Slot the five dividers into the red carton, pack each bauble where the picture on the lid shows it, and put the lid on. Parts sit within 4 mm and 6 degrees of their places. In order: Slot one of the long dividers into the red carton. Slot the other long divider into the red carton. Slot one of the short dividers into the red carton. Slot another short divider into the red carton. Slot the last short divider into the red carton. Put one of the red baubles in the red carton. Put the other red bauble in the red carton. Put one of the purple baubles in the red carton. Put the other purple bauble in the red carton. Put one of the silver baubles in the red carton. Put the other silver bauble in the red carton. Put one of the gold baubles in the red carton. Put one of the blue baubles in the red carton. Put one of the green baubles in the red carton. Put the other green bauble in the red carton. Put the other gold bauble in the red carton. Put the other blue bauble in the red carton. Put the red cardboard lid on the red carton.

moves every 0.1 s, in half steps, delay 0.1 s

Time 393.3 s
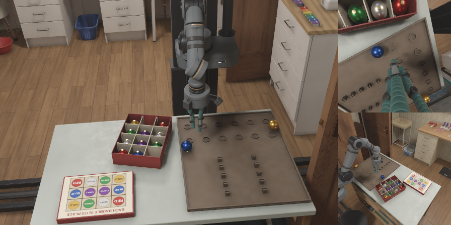C537 R524763571502600509461492592022e523649607

R610502521506468495500
R610502521507468498500e562510497
R610502524507468498500
R607502524506468495500
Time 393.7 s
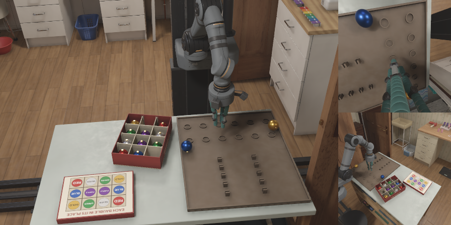C537 R545763575501599514442489581022e534651607

R609502522506468495500
R610502521505466496500
R610502521505466496500
R609506522506468495500
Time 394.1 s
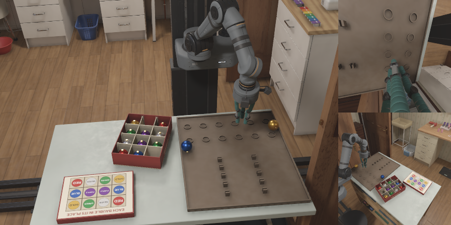C537 R572764580499598519421487561022e553655606

R604512522506468495500
R597516518505470496500
R586518515504474495500
R570518513502478497500
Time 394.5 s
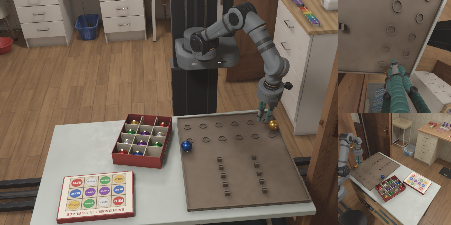C537 R591766584496597523410487542022e566660606

R554516511502484497500
R538510506502490497500
R518504503
R503502500498498499500
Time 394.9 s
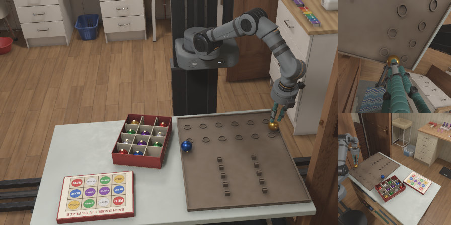C537 R604769587495597524405487530022e575666606

hold
hold
R500500500500500500529
hold
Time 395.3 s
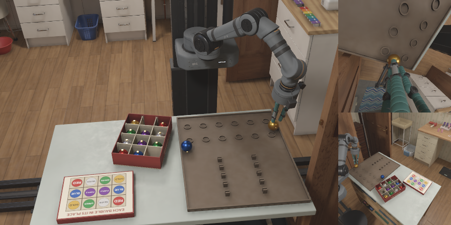C537 R604769587495597524405488529022e576666606

hold
hold
hold
hold
